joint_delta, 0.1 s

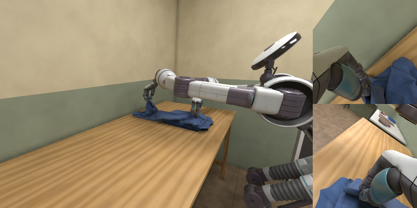R joints 115 39 -72 124 93 -63 -6, 556 65 110, 0 6 -100, 3 100 6, 0, tips 20 48 154, 28 65 156, 6 63 154. L joints 131 12 -89 57 59 -76 44, 1024 17 149, 0 21 -98, -100 1 0, 0, tips 22 -49 154, 30 -67 156, 6 -62 153. Torso joints 283. Base. Camera 205 1107 454, 54 -80 -24, -83 -56 0

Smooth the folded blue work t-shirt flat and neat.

R482519505507499517481500t503524491i501482493m501495497 L490473490482482497507500t502477491i499516494m500503498 B500500500
